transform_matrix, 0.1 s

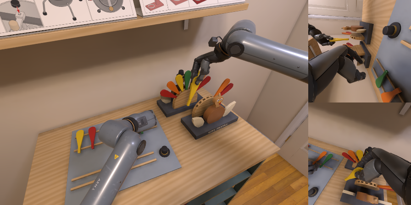R 647 -215 257, -12 36 -92, 99 -3 -14, 3, tips 16 34 123, 24 53 125, 6 54 124, -13 42 57. L 632 25 121, 76 -9 -64, 3 99 -10, 16, tips 16 -24 123, 26 -69 125, 6 -44 75, -13 -40 66. Camera 195 109 592, 73 -22 -64, -33 -94 -5
right matrix: 0.077 0.989 -0.123 0.647 0.931 -0.027 0.364 -0.215 0.357 -0.142 -0.923 0.257; gripper: 0.003; thumb: 0.016 0.034 0.123; index: 0.024 0.053 0.125; middle: 0.006 0.054 0.124; ring: -0.013 0.042 0.057
left matrix: -0.648 0.027 0.761 0.632 -0.060 0.994 -0.086 0.025 -0.759 -0.102 -0.643 0.121; gripper: 0.016; thumb: 0.016 -0.024 0.123; index: 0.026 -0.069 0.125; middle: 0.006 -0.044 0.075; ring: -0.013 -0.040 0.066

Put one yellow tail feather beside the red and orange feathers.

right matrix: 0.015 0.998 -0.058 0.654 0.945 0.004 0.326 -0.262 0.326 -0.060 -0.944 0.262; gripper: 0.000; thumb: 0.019 0.047 0.119; index: 0.023 0.045 0.122; middle: 0.006 0.049 0.122; ring: -0.013 0.042 0.056
left matrix: -0.732 -0.057 0.679 0.656 -0.127 0.990 -0.054 0.029 -0.669 -0.126 -0.733 0.110; gripper: 0.017; thumb: 0.016 -0.023 0.123; middle: 0.006 -0.044 0.074; ring: -0.013 -0.040 0.065
